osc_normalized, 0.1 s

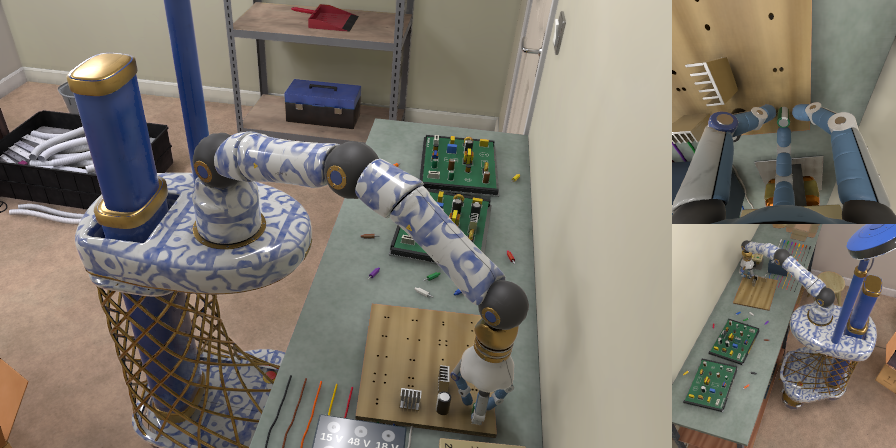R 621 -284 37, -1 0 -100, 84 -54 0, 23, tips 0 -19 146, 17 10 146, -17 10 147. Base. Camera 512 -976 940, -17 78 -61, 98 22 0

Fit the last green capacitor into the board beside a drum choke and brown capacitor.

[0.000, 0.000, 0.000, 0.000, 0.000, 0.000, 0.74, 0.000, 0.014, 0.000, -0.013, -0.006, 0.000, 0.013, -0.006, 0.000, 0.000, 0.000, 0.000]
